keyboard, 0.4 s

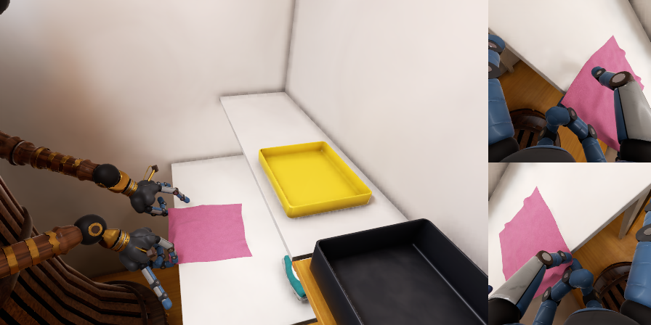R -218 802 533, 65 74 17, -72 67 -19, 0, tips 0 -8 177, 153 0 150, 0 11 179, 26 0 114. L -266 802 761, 65 74 17, 72 -67 19, 62, tips 0 72 186, 139 0 161, 0 -10 179, 26 0 113. Camera 1615, 2 59 81, 100 -3 0

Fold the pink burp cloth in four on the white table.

L> x22 thumb 0 -21 0
